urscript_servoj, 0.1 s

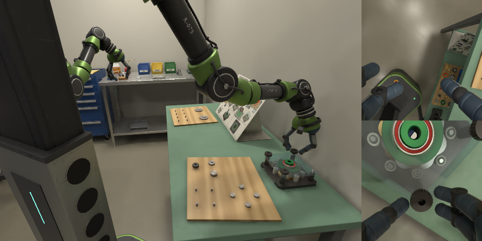R joints 45 25 60 -30 -69 -114, 446 -636 83, 2 12 -99, 24 96 12, 29, tips 0 -24 145, 12 23 147, -12 23 147. L joints 17 5 124 37 -97 127, 512 279 307, 18 3 -98, 66 -75 10, 57, tips 0 31 145, 12 -57 147, -12 -29 147. Torso joints 825. Base. Camera -345 -508 515, 82 40 -41, 42 -91 -3
servoj([0.7824, 0.4313, 1.0495, -0.5241, -1.2083, -1.9931]) # right
rq_move(195) # right
set_thumb([0.000, -0.024, 0.145]) # right
set_index([0.012, 0.023, 0.147]) # right
set_middle([-0.012, 0.023, 0.147]) # right
servoj([0.2986, 0.0819, 2.1625, 0.6529, -1.6900, 2.2136]) # left
rq_move(139) # left
set_thumb([0.000, 0.031, 0.145]) # left
set_index([0.012, -0.057, 0.147]) # left
set_middle([-0.012, -0.029, 0.147]) # left
set_torso([0.825])
set_base([0.000, 0.000, 0.0000])

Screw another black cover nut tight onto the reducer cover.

servoj([0.8173, 0.3678, 1.1356, -0.2715, -0.9658, -2.6393]) # right
rq_move(192) # right
set_index([0.012, 0.024, 0.146]) # right
set_middle([-0.012, -0.030, 0.147]) # left
set_base([0.000, 0.000, 0.0004])
